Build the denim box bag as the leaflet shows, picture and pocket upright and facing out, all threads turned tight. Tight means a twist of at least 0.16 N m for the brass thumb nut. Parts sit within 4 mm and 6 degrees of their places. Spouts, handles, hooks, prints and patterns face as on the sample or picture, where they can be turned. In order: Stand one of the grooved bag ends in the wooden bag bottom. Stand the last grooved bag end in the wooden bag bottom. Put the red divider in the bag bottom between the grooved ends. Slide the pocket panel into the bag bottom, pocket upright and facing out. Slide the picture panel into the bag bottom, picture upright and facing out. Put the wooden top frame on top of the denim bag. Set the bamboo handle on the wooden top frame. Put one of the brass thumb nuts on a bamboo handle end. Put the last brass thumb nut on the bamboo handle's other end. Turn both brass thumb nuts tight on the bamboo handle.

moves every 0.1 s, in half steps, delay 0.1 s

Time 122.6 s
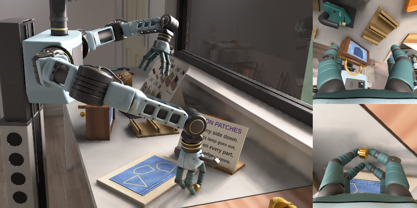C518 R531644492505600507442509419019t519482631i519516631m481509628r481492629e459560471 L501588644472591469575500433112t519566631i519434631m481434631r481566631e453554701

Rt500492500m500514502r500484502
Rt500496501m500512502r500487502
Ri500505500r500492501
Rt500501500i500504501m500504501
R499498502
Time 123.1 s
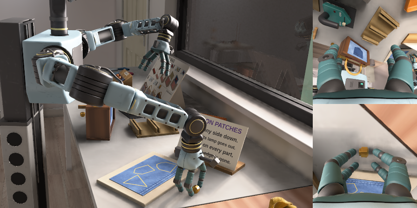C518 R531644492505600507442508419036t519474631i519526631m481524631r481475631e459560471 L501588644472591469575500434112t519566631i519434631m481434631r481566631e453554701

R499482502i500503501
R497466501m500502500r500499500
R498450499i500500501m500501500
R497448501i500498500
R497460501
R497478501
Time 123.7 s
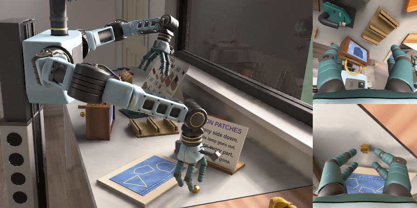C518 R531637492505600507442509419037t519474631i519527632m481526631r481474631e457558470 L501588643472591469575500433112t519566631i519434631m481434631r481566631e453554701

hold
hold
hold
hold
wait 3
R501496496506526509500
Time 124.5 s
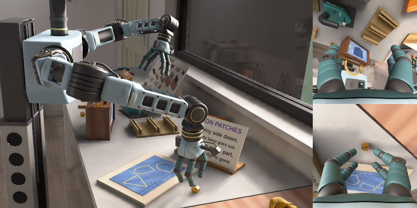C518 R531635492505600507442509419036t519474631i519526631m481526631r481474631e457557470 L501588644472591469575500434112t519566631i519434631m481434631r481566631e453554701

R501494491514550519500
R500494488522570524500
R500494486527576525500
R500494486528578523500
R498492484532578521500
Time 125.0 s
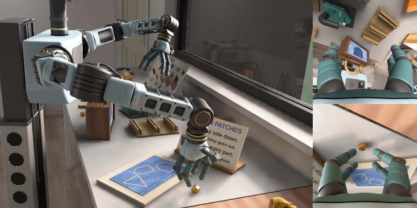C518 R531635490497598519416507446036t519474631i519526631m481526631r481474631e460559471 L502588644472591469575500434112t519566631i519434631m481434631r481566631e453554701

R497494486534580517500e492510495
R497492483534580513500
R497494483537580510500
R497494483537578505500
R495492485539578499500
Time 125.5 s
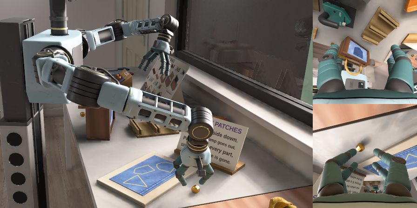C518 R531634488502592539400504495036t519474631i519526631m481526631r481474631e457561469 L501588644472591469575500434112t519566631i519434631m481434631r481566631e453553701

R494494487539578495500
R494492487537578491500
R493492488537574488500
R494494491525554490500
R496496495514532493500
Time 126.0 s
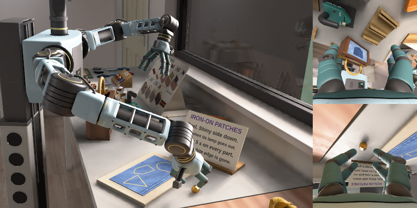C518 R532632486530579554412501547036t519474631i519526631m481526631r481474631e443564462 L501588643472591469575500434112t519566631i519434631m481434631r481566631e453553701

hold
hold
hold
R497498501
hold
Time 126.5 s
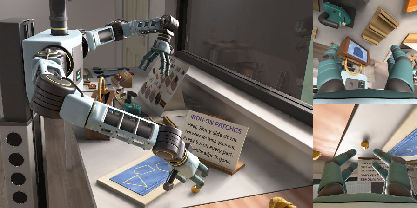C518 R532632485540574554420500559036t519474631i519526631m481526631r481474631e438564460 L501588643472591469575500434112t519566631i519434631m481434631r481566631e453553701

hold
hold
R503510509i500498499m500499500r500501500
R510522518t500506499i500490498m500491498r500508498
R513530523t500501500i500498500m500499500r500501500
R515530524t500508498i500488497m500489497r500511497
